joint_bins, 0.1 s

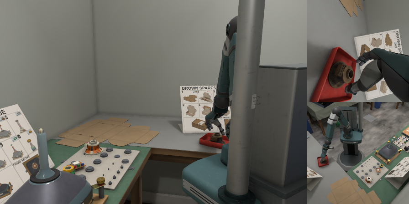R joints 35 14 136 -16 -40, 442 -276 69, -1 -46 -89, 100 -7 2, 76, tips 15 2 125, 24 92 126, 7 92 126. Torso joints 489. Base. Camera -414 631 473, 84 -51 -21, -52 -85 0

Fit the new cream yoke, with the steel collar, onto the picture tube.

120 121 129 135 134 205 128 128 128 128 128 128 128 128 128 128 128 128 128
